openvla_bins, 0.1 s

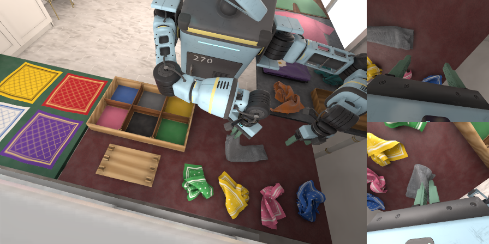R 216 51 689, -7 50 86, -64 -68 35, 8. L 511 91 736, -7 50 86, 100 -2 10, 82. Base. Camera 793, 9 -51 -86

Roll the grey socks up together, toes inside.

126 124 120 128 130 131 18 128 126 124 129 129 130 199 128 128 128
